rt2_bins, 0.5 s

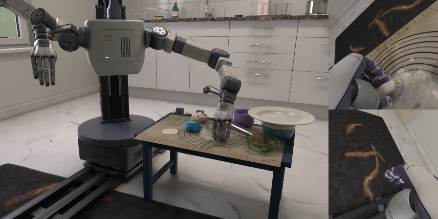R 496 -293 277, 0 0 -100, 100 0 0, 96, tips 15 -12 123, 21 106 124, 4 106 125, -13 107 122, -28 104 102. L 570 331 17, 0 0 -100, -72 70 0, 20, tips 15 -28 124, 21 -63 125, 4 -64 125, -12 -61 122, -28 -63 110. Camera 1527 -219 437, -91 30 -27, 31 95 0

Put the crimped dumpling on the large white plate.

0 128 128 128 128 128 128 0 128 128 128 128 128 128 128 128 128 128 128 128 128 128 128 128 128 136 128 128 128 219 128 128 128 128 128 128 128 129 128 128 129 128 128 128 128
